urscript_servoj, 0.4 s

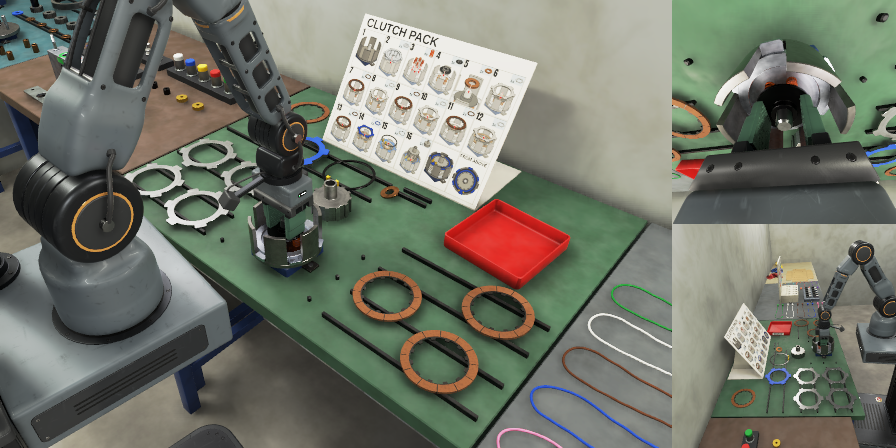R joints -8 26 133 0 21 1, 382 44 70, 0 0 -100, -12 99 0, 39. Torso joints 577. Base. Camera -63 -631 703, 50 60 -62, 76 -64 -1
servoj([-0.1346, 0.4467, 2.3195, -0.0009, 0.3720, 0.0102])
rq_move(149)
set_torso([0.577])
set_base([0.000, 0.000, 0.0000])

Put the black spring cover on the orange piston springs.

servoj([-0.1362, 0.4143, 2.3267, -0.0047, 0.3946, 0.0154])
rq_move(155)
set_base([0.000, 0.000, -0.0002])
